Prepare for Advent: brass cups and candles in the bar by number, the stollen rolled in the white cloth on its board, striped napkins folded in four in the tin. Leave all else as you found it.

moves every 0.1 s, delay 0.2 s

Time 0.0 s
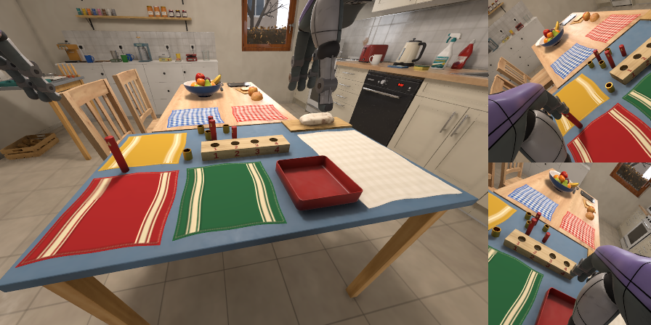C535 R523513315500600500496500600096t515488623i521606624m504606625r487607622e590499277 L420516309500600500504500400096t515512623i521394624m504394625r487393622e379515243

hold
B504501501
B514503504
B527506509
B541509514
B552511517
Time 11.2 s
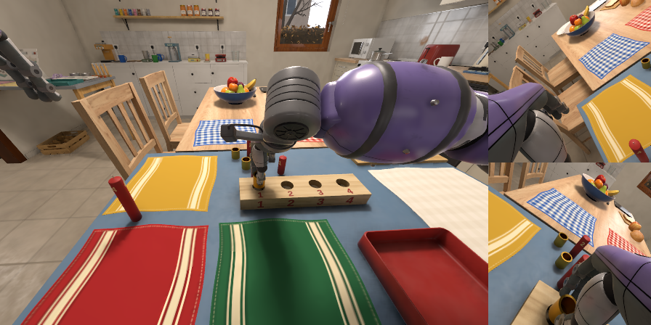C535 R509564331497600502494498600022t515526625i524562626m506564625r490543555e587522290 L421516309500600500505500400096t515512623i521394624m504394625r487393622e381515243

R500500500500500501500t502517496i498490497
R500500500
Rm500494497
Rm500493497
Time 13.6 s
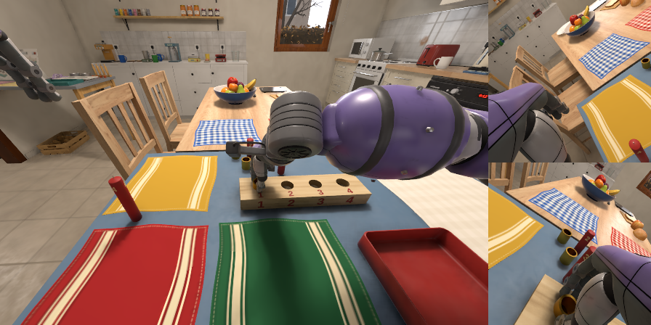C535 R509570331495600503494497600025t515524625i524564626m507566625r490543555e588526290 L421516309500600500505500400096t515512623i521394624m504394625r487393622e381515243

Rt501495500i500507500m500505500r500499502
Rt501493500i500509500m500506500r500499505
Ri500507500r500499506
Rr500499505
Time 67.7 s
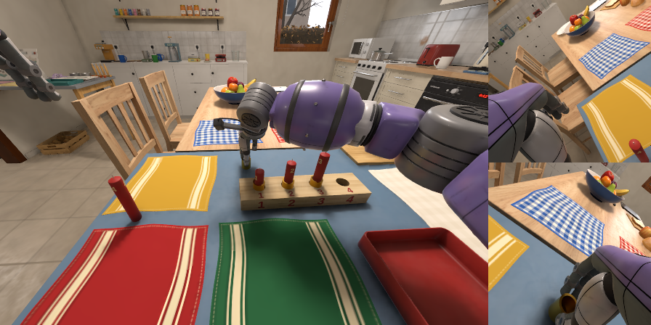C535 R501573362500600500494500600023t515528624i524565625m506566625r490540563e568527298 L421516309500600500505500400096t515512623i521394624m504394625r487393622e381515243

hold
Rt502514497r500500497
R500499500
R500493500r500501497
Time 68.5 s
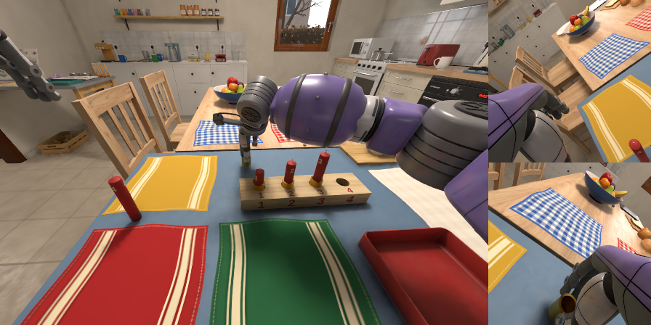C535 R501568362500600500494500600022t515528624i524564625m507566625r490541557e568524298 L421516309500600500505500400096t515512623i521394624m504394625r487393622e381515243

R524469502
R536479502r500501499
R543490501
R547497501
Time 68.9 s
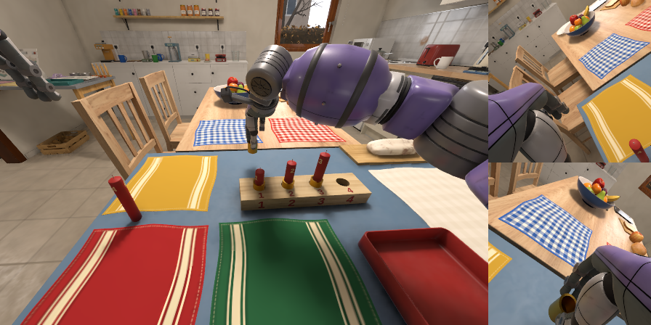C535 R510557363500600500494500600022t515528624i524564625m506566625r490542556e573519295 L421516309500600500505500400096t515512623i521394624m504394625r487393622e381515243

R547499501e533500485
R547499501
R546499501
R547499501
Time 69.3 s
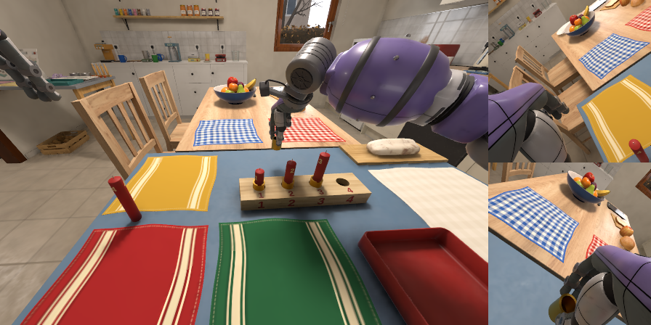C535 R529556364500600500494500600022t515528624i524564625m506566625r490543556e587520290 L421516309500600500505500400096t515512623i521394624m504394625r487393622e381515243

R547500501
R546499498
R545500493
R541501484
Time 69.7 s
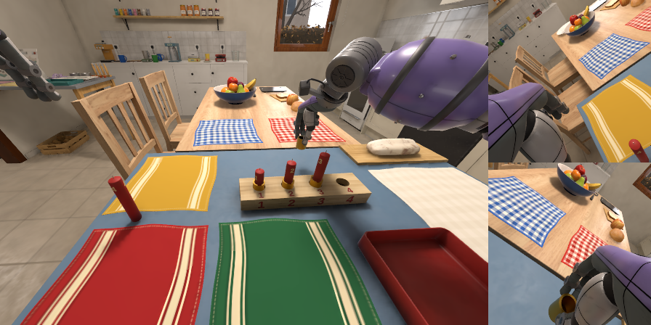C535 R548556364500600500494500600022t515528624i524564625m506566625r490543556e598522282 L421516309500600500505500400096t515512623i521394624m504394625r487393622e381515243

R535504474
R523505465
R514506458
R506505458e521502471
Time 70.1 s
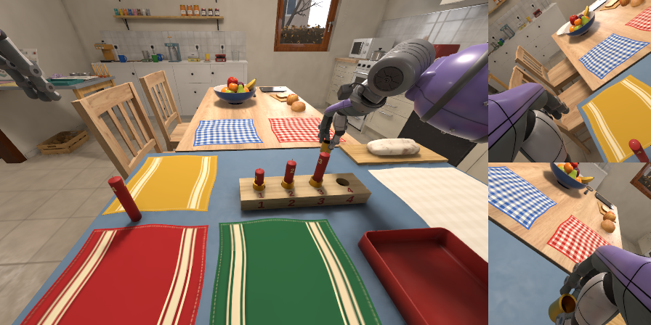C535 R562557354500600501494499600022t515528624i524564625m506566625r490543556e610524271 L421516309500600500505500400096t515512623i521394624m504394625r487393622e381515243

R503506460e518500472
R501507467
R501508475
R501510486
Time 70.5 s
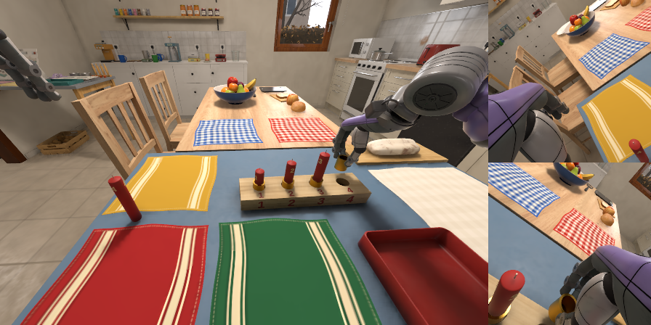C535 R564559338500600501494499600022t515528624i524564625m506566625r490543556e618525259 L421515309500600500505500400096t515512623i521394624m504394625r487393622e381514243

R500510494
R500507499
hold
hold
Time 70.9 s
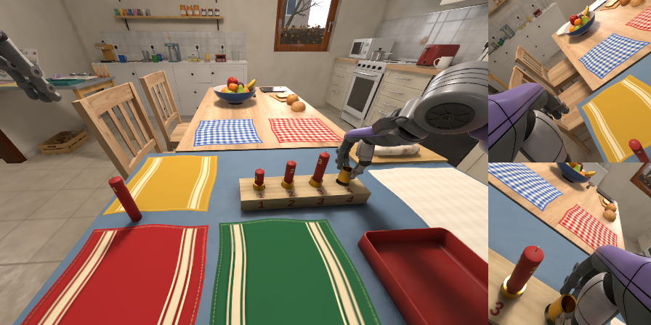C535 R565563334500600500494500600022t515528624i524564625m506566625r490543556e619527257 L421516309500600500505500400096t515512623i521394624m504394625r487393622e381515243

hold
R499501500
R499502500
R499503499501500500500
R500503499
R500504500
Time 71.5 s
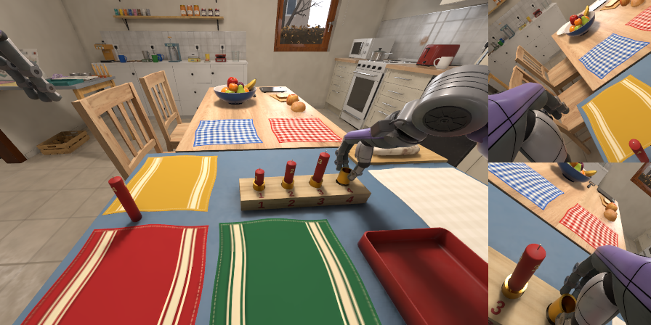C535 R564564334500600500494500600022t515528624i524564625m506566625r490543556e619527257 L421516309500600500505500400096t515512623i521394624m504394625r487393622e381515243

R500504501
R500506500
R501508500
R501509500
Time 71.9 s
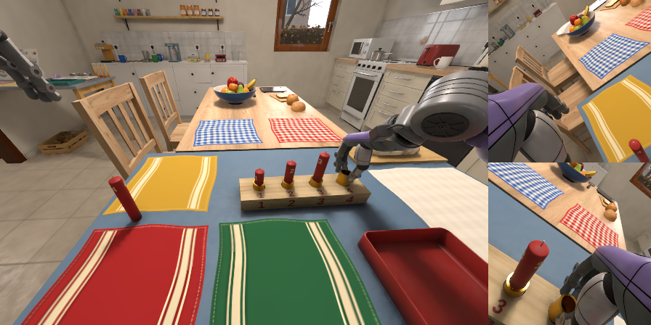C535 R564565334500600501494499600022t515528624i524564625m506566625r490543556e619528256 L421516309500600500505500400096t515512623i521394624m504394625r487393622e381515243

R500508500
R500505500
hold
hold
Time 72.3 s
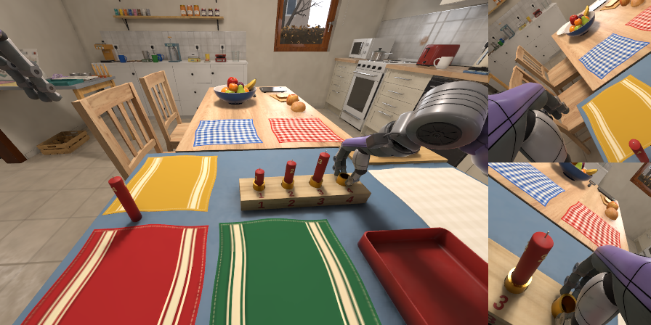C535 R564569334500600501494499600022t515528624i524564625m506566625r490543556e620529256 L421516309500600500505500400096t515512623i521394624m504394625r487393622e381515243

hold
Rt501507498i499496499m500497499
Rt499500500i500499500m500499500
Rt500499500i500501500m500501500
Rt500499500i500502500m500502500
Rt500499500i500503500m500503500
Rt500498500i500503500m500503500
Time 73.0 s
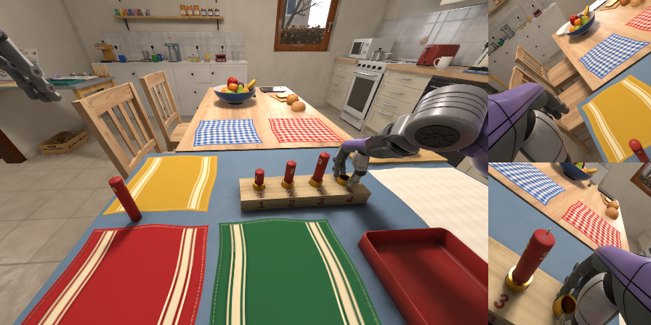C535 R565569334500600501494499600025t515525625i525565626m506567626r490543556e620529256 L421516309500600500505500400096t515512623i521394624m504394625r487393622e381515243

Rt500495500i500506500m500505500r500499504
Rr500498506
Ri499504500r500497507
Rr500499505
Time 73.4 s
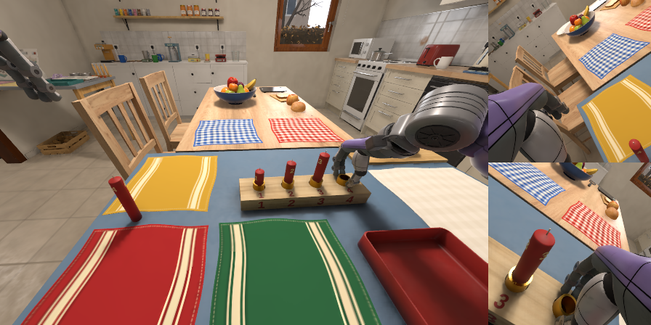C535 R565569334500600501494499600033t515522625i524570626m506571626r490542558e620529256 L421516309500600500505500400096t515512623i521394624m504394625r487393622e381515243

Rm501500500r500500504
hold
hold
hold
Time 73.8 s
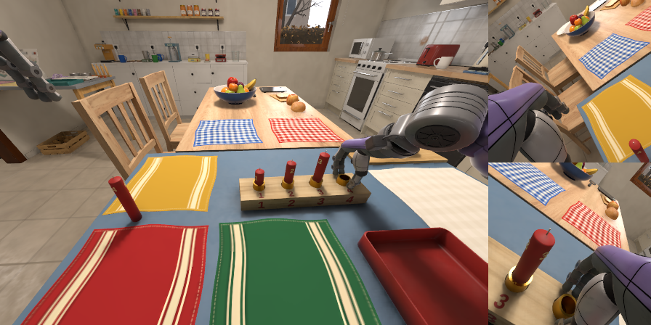C535 R565569334500600501494499600037t515520625i524573626m506573626r490540565e620529256 L421516309500600500505500400096t515512623i521394624m504394625r487393622e381515243

R500494500t500498500i500502500m500502500 L499500500
R500486499 L498500499
R499476498 L496499499
R498471495 L494499498
R497465487 L493499498
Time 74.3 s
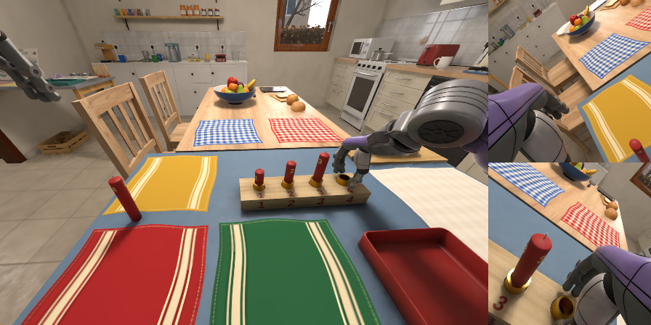C535 R565565334500600501494499600041t514519625i524575626m507575626r490541565e619528256 L420516309500600500505500400096t515512623i521394624m504394625r487393622e381515243

R494462478 L492499498
R491462473499500500500 L492498497
R486465473e497484500 L492498497
R476471477499498500500 L492499498
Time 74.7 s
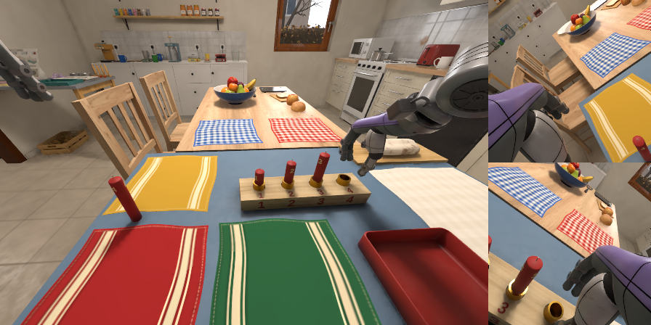C535 R563551328500600501494499600041t514519625i524575626m507575626r490541565e620524255 L417515308500600500505500400096t515512623i521394624m504394625r487393622e380516241

R466477481499496500500 L492499498
R458486488499494500500 L491499498
R454493493500493500500 L492498498
R451497497500492500500 L492498498
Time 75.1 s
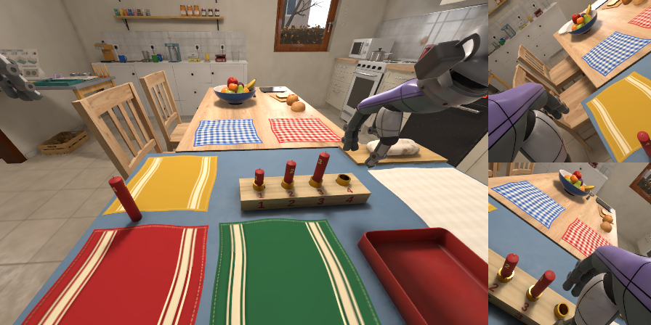C535 R552540319500600500490500600041t514519625i524575626m507575626r490541565e616517261 L414515307500600500505500400096t515512623i521394624m504394625r487393622e379516239

R451499498500493500500e473485530 L492498498
R451499498499493500500 L491499497
R452498498500493500500 L491499497
R451498498500493501500 L492499497
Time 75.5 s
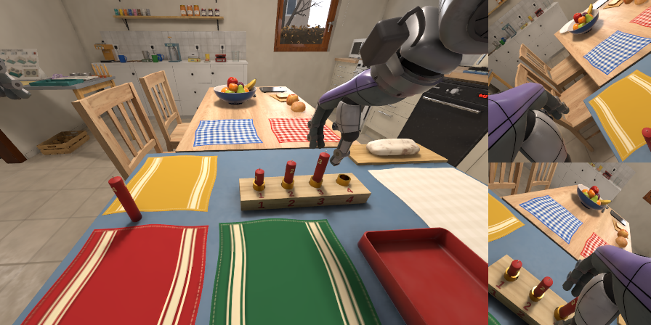C535 R533539317500600500480500598041t514519625i524575626m507575626r490541565e605512273 L411514306500600500505500400096t515512623i521394624m504394625r487393622e379517238

R451499498500493501500 L492499498
R451499498500493501500e465488522 L492499498
R453498498500493500500 L492498498
R452498497500493500500 L492498498
